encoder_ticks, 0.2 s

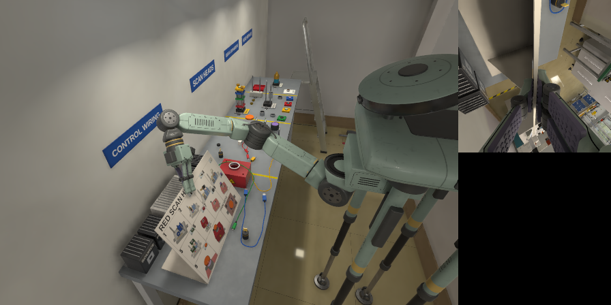R joints 22 107 -75 59 141 -107 -27, 727 212 1084, -43 49 -75, -87 -1 50, 3. Torso joints 602. Base. Camera 376 703 1672, 29 -74 -61, -95 -32 -5
2300,3265,1196,2715,3648,833,1736,3,602,0,0,2048

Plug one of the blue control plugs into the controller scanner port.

2283,3290,1215,2691,3657,819,1768,0,602,0,0,2048
